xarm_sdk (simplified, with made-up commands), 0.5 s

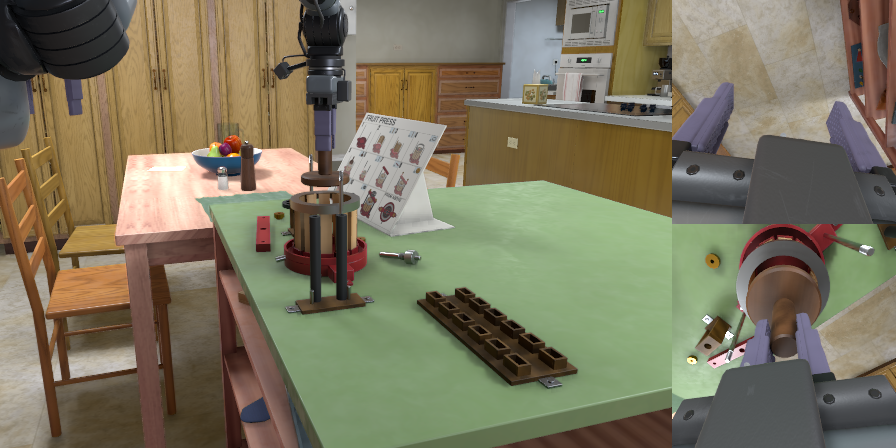R 449 -461 235, -1 0 -100, -100 1 1, 25. L 387 63 298, 0 0 -100, 0 -100 0, 94. Base. Camera -613 -698 380, 94 19 -27, 20 -98 0
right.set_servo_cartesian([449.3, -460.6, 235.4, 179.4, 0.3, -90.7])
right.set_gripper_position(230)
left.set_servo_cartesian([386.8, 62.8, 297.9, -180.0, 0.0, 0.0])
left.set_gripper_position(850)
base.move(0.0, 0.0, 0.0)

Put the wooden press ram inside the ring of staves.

right.set_servo_cartesian([450.0, -460.8, 220.9, 179.7, -0.2, -90.6])
right.set_gripper_position(0)
left.set_servo_cartesian([386.8, 62.5, 298.0, -180.0, 0.0, 0.0])
base.move(0.1, 0.1, 0.0)
